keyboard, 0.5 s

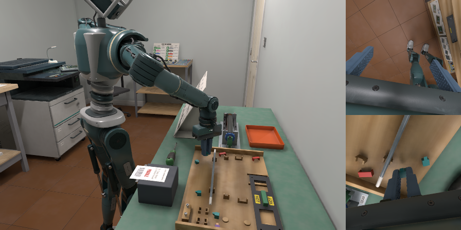R 133 486 861, 0 100 0, -89 0 -46, 12. L -267 262 1644, 0 100 0, 62 0 -78, 110. Base. Camera 532, 0 35 94, 100 1 0

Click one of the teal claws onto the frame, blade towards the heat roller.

R> d63 r40 w76 q12 x12
